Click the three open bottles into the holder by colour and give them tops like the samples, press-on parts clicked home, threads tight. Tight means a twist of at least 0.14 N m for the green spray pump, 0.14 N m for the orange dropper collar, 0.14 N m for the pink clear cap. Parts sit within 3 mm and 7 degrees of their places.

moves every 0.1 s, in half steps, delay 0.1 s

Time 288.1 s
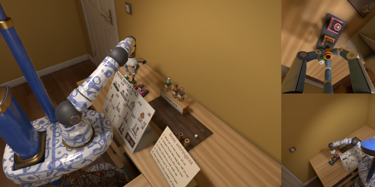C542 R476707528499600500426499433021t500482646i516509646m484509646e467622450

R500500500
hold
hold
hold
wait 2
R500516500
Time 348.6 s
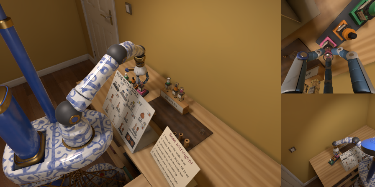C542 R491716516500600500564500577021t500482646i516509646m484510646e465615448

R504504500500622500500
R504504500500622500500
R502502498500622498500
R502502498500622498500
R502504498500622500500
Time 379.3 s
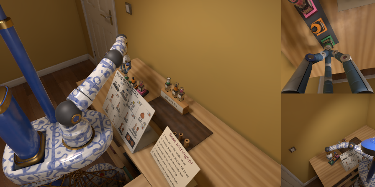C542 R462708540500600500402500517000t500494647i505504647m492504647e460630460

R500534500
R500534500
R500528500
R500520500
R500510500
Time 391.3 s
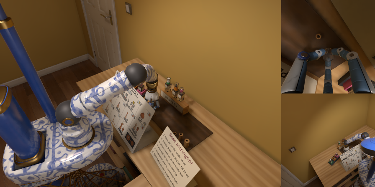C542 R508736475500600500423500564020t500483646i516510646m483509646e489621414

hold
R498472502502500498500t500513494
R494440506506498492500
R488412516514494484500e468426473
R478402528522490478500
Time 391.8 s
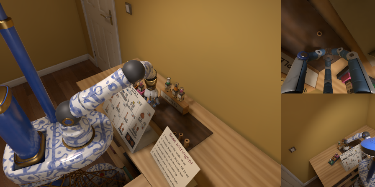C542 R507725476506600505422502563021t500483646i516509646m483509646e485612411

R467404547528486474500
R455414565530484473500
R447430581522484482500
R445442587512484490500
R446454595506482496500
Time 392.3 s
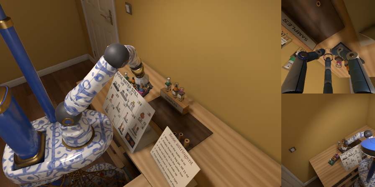C542 R496704494522594526415505553020t500483646i516509646m483509646e471596414

R444464597502482500500
R442474601496482506500e509536558
R442484603488482510500e513556572
R446496599472482516500e512584600
R451508589458482523500
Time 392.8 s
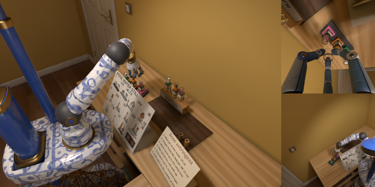C542 R481698520512597520407504538020t500483646i516509646m483509646e472607431

R465526561462486521500
R483538530474490514500
R496526508488496506500
Ri483490491m519491490
hold
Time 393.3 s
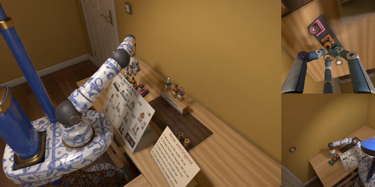C542 R476704528500600500405500530020t500483646i516509646m483509646e470623449

hold
hold
hold
R500500498
hold
hold
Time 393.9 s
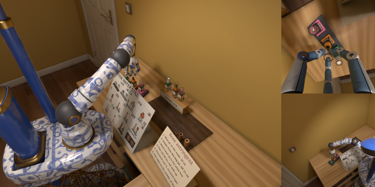C542 R476704528500600500405500530021t500483646i516509646m483510646e470623448

hold
R502514500
R504528500
R504534502
R502530500
R500524500
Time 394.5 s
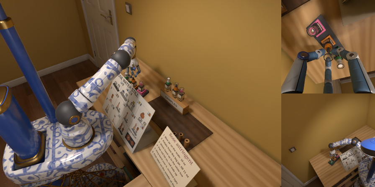C542 R477710528500600500405500530021t500483646i516509646m483510646e470626449

R500518500
hold
hold
hold
R500500500t500510496i487492493m514493493
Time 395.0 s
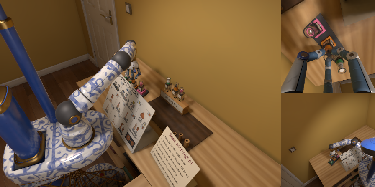C542 R477713528500600500405500530021t500483646i516509646m483510646e471627450

Rt500503499i495497498m505497498
Rt500499500i501500500m499500500
Rt500499500i501501500m499501500
Rt500498500i501501500m499501500
Ri502501500m498501500
Rt500496500i503502500m497502500
hold
Rt500497500
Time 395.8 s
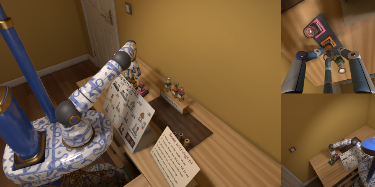C542 R477713528500600500405500530030t500478646i520512646m479512646e471627450

Rt500498500i501501500
Rt500498500i501501500
hold
R500496500
R500484498
R498472498
R498468498
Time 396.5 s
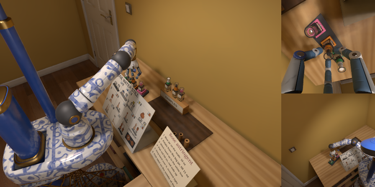C542 R477710528500600500405500530034t500475646i522513646m479512647e470625449

R498472500
R500482500
hold
hold
R500500500
hold
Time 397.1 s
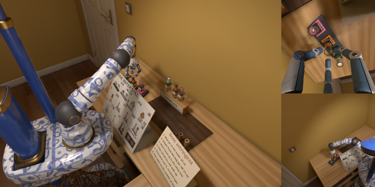C542 R476706528500600500405500530034t500475646i522513646m479512647e470623449

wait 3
Rt500504500i496497500m504498500
hold
Rt500504500m504498500
Rt500504500i496498500m504497500
Rt500504500i496498500m504497500
Rt500504500i496498500m504497500
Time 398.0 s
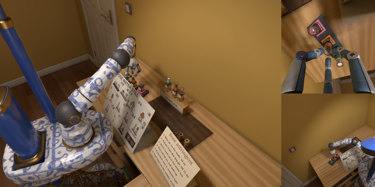C542 R476706528500600500405500530023t500480646i517510646m483510647e470623449

Rt500504500i496498500m504498500
Rt500504500i496498500m505498500
Rt500504500i496498500m505498500
Rt500504500i496497500m505497500
Rt500504500i496497500m505497500
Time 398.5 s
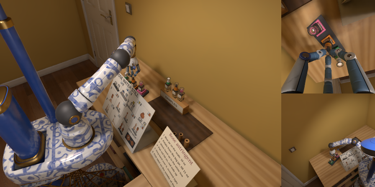C542 R476706528500600500405500530010t500487646i511507647m490506647e470623449

Rt500504500i496497500m505497500
Rt500504500i495497500m505497500
Rt500504500i495498500
R500504500500498500500t500505500i495498499m503498499
R500510500t500502499i496498498m505497497
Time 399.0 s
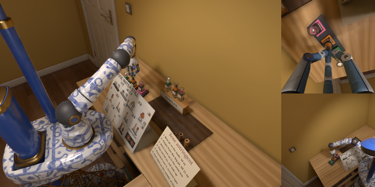C542 R476706528500600500405500530000t500491647i507504648m494504648e470624449

R500516500t500504498i493496496m507496496
R500520498t500505497m507496496
R500526498498500500500t500505498
R502532500t500509496i489494494m511494494
R502534498t500512493i484492490m516491490
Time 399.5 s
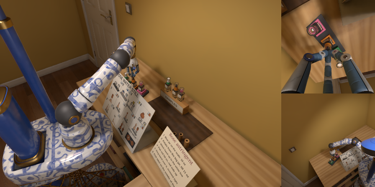C542 R476707528500600501404500529000t500492647i507503647m494503647e470624449

hold
R502528498t500512494
R502518498
R502508498
R502500498
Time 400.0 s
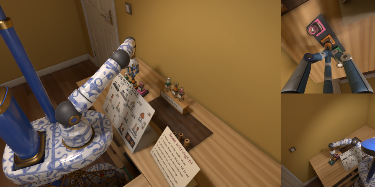C542 R476707528500600500404500530000t500493646i506503646m495503647e470624449

R500496498
R500496498m516491490
hold
R500498500
hold
Rt500509495i487493492m513492491
Rt500498498i498499497m502499496
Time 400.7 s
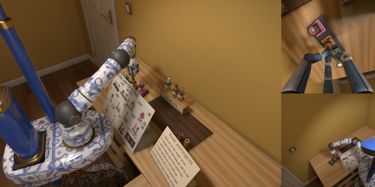C542 R476707528500600500404500529000t500493647i506503647m495503647e469624449

Rt500487499i511507499m489507499
Rt500483500i516510500m484509500
Ri514509501
Rm491505501
hold
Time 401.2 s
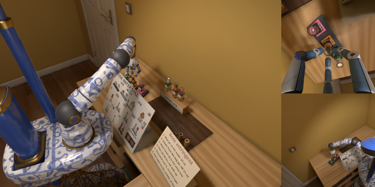C542 R476707528500600500404500529031t500476646i521512646m480511647e469624449

hold
R500506500
R500518500
R500528500
R500530498500498500500e508518502
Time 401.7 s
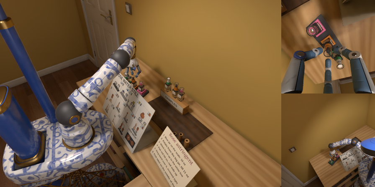C542 R476710528500600500404500529033t500475646i522512647m479512647e470625450

R500522498e508514500
R500510500
R500502500
hold
hold
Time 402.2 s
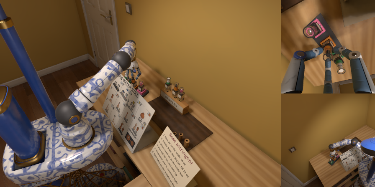C542 R476713528500600500404500529033t500475646i522512647m479512647e471627450

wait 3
Rt500505500i496498500m505498500
hold
Rt500505500i496497500m505497500
Rt500505500i496497500m500499500
Rt500505500i496497500
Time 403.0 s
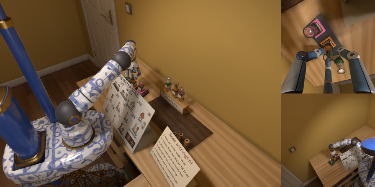C542 R476713528500600500404500529024t500480647i517510647m482511647e471627450

Rt500499500i495498500
Rt500502499i498499499m504497498
Rt500504498i496498497m507496497
hold
Ri496498498
R500498500m505497498
R500496500
R500494500
R500492500
hold
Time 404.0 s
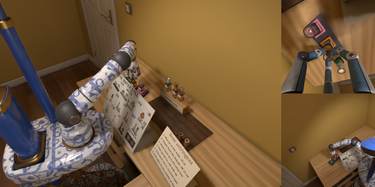C542 R476713528500600499404500529023t500481647i516509647m482511647e471627450

hold
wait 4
Rt500502499i498498499m502498499
Rt500499500i499500500m499500500
Ri501501500
Rt500498500i502501500m499501500
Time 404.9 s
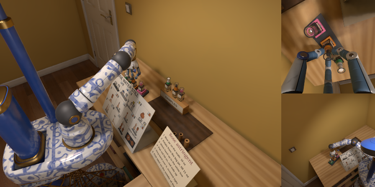C542 R476712528500600500404500529025t500480647i517510647m481511647e471627450

Rt500498500i502501500m498501500
Rt500497500i503502500m497502500
Rt500492500i507504500m493504500
Rt500487500i511507500m489506500
Rt500484500i514509500m486508500
Rt500483500i516509500m484509500
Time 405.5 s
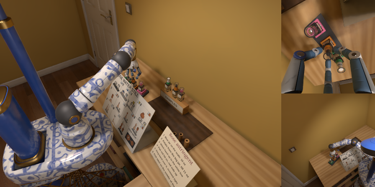C542 R476712528500600500404500529045t500469647i526515647m473516647e471627450

R500498500t500483499i516509499m485509499
Rm490506499
hold
Rt500498500m498501500
R500484498
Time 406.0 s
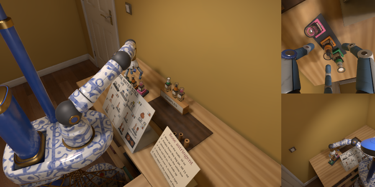C542 R476712528500600500404500529084t500450646i543525646m457525646e470627450

R500458498
R502450498506514498500
R506466496514540496500
R512484492522558494500
R516492490526566496500
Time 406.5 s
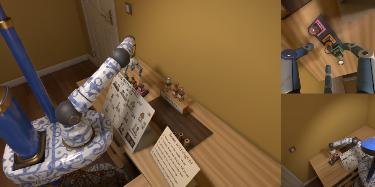C542 R477704527503600506411500546085t500449646i544525646m456526647e470617444

R518494490526566498500e501454460
R520494490526566502500e497458466
R524494490526566504500e491460470
R526494490528568506500e486462474
R526496490526568508500e484466480
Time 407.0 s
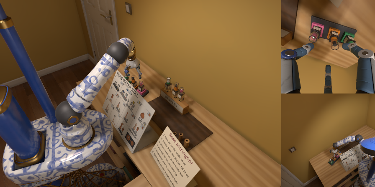C542 R483702525513596524452484586085t500449646i544525646m456526647e469606436

R526496488522568512500
R528496488518566516500
R528498490514568518500
R530496489512568520500
R530498489512568522500
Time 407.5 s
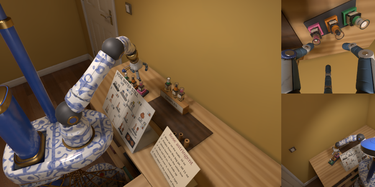C542 R490701523518593531513467593085t500449646i544525646m456525647e465601434

R532498487514568522500
R530500487514568520500
R530500489512566520500
R530502489512566520500
R532504489514568520500
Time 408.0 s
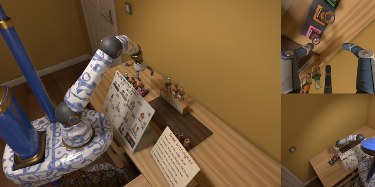C542 R498701520519593530570465563085t500449646i544525646m456525647e464600435

R530504489514568520500
R528504490512566520500
R530506489508566522500e506512508
R528508492502566524500e510520512
R528512492498566526500
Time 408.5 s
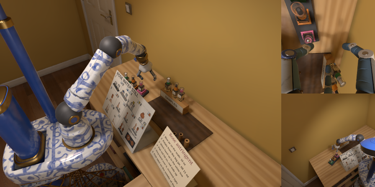C542 R506703517519594527597478507085t500449646i544525646m456525647e464603437

R526514492496566526500
R526516492494566526500
R524518494492566526500
R522524496490566524500
R520532496488564522500
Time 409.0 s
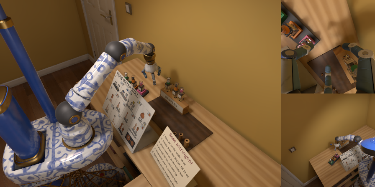C542 R513707515508599513586500450085t500449646i544525646m456525647e468614444

R516542498486562520500
R510556498488548516500
R504568500
R502570498
R500564500
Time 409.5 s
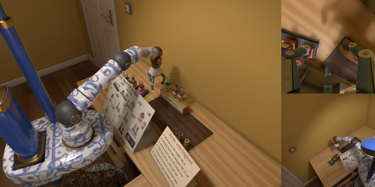C542 R515721514498600503560504420085t500449646i544525646m456525647e471631451

R500546500
R500522500
hold
hold
hold
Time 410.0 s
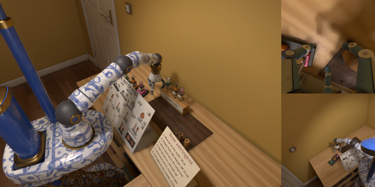C542 R515729514498600503561504421085t500449646i544525646m456525647e472634452

hold
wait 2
R500518500
R500538500
R500544500
R500538498
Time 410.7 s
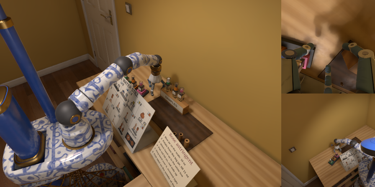C542 R515734514498600503561504421085t500449646i544525646m456525647e472638453

R502526496500500500500
R506518492
R508508490
R508502486
R510498484
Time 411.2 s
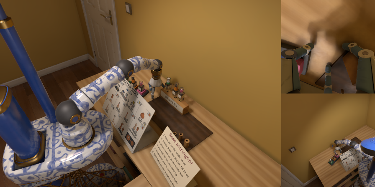C542 R516740512498600503561504421085t500449646i544525646m456525647e473640452

R514498480
R520500474i498503501
R524500468e520492476
R525500462m499505500
R525500462i498506500m499506500
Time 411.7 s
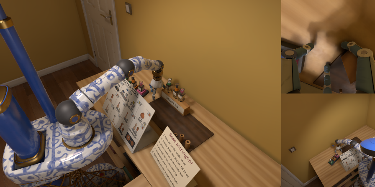C542 R519740508498600503562503422083t500449646i545522647m456521646e476638449

R523500466i498506500m499507500
R521500466i498507499m499508500
R518500474i498508499m499509500
Rm499510500
Rm499510500
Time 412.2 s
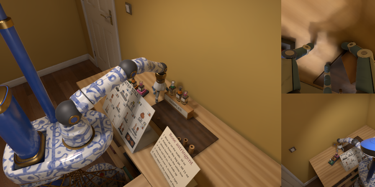C542 R523740502498600503562503421083t500449646i543524647m457522646e478637446

Ri499506500m499510500
Ri499504500
Ri500503500
Ri500501500m498508500
hold
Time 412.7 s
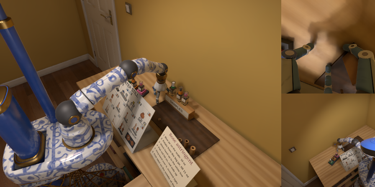C542 R523740502498600503561504421086t500449646i542529647m457526646e478637446

hold
Ri501497500m499505500
Ri501496500
Rm499503500
hold
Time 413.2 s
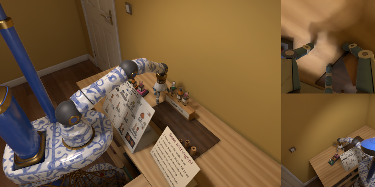C542 R524740501498600503560504420087t500449646i543527647m456529647e478637445

Ri500499500m500501500
hold
Rm500499500
R502498498
R506498492m501497500
R510500484m501497500
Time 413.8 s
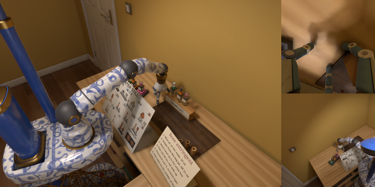C542 R524739501498600503561504421087t500449646i544525647m455528647e479637445

R514500478m501498500
R520500472
R527500462
R533500449m500505500
R535500445i499505500
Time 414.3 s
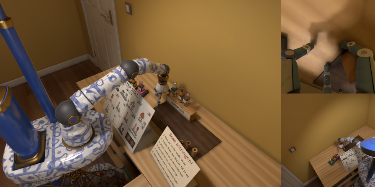C542 R527739496498600503562503421082t500449646i545521647m457520646e481635442

R535500447i499506500m499507500
R537500447i499507500m499508500
R537500447i499507500m498509500
R535500445i499507499m498510500
R535500447i499507499m498511500
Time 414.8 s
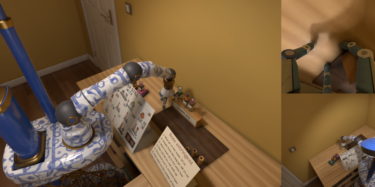C542 R536739484498600503561504421083t500449646i544524647m457520646e485634435

R535500447m497512500
R537498447i499505500m497513500
R537498445
R537498445500500500500i500503500m497514500
R535500447i500501500m497514500
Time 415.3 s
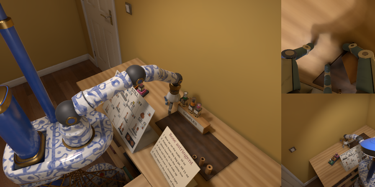C542 R543739473498600503561504421084t500449646i543528646m457522646e489635428

R535500449
R535500449i501500500m496514500
R537500445i501500500m496515499
R535500445i500499500m496515499
R535500445
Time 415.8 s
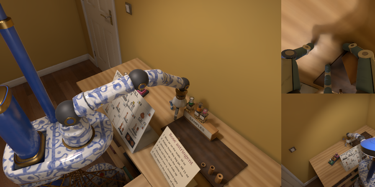C542 R551739461498600503561504421084t500449646i544527647m457523647e492637422

R533500449m496515499
R535498449
R535500447
R533500449m496515499
R529500456
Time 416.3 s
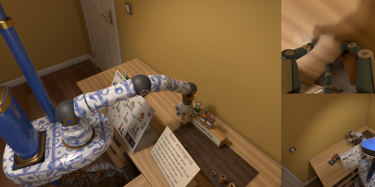C542 R559739450497600503561504421085t500449646i544525647m457525647e494641417

R525500462
R519498470
R520498472
R520498472
R516498474
